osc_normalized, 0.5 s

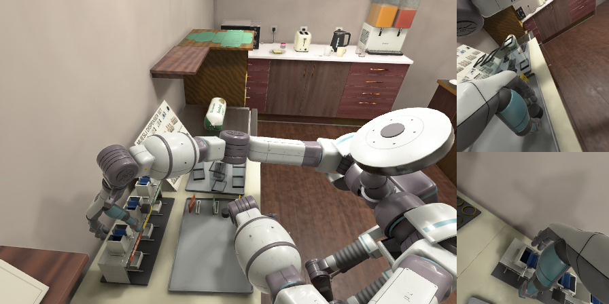R 966 -36 194, -28 7 -96, 93 -22 -29, 100, tips 22 -3 153, 34 118 155, 9 118 154. L 552 -107 33, 0 0 -100, 8 100 -1, 42, tips 22 -27 153, 33 -89 154, 9 -89 154. Base. Camera 727 517 867, -15 -79 -59, -98 18 1

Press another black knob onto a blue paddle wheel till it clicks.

[0.000, 0.000, 0.000, 0.000, 0.000, 0.000, -0.69, 0.000, 0.000, 0.000, 0.000, 0.000, 0.000, 0.000, 0.000, 0.000, 0.000, -0.002, -0.033, 0.000, 0.000, 0.000, 0.76, 0.004, -0.087, -0.019, -0.004, 0.056, -0.009, -0.003, 0.056, -0.011, 0.000, 0.000, 0.000]
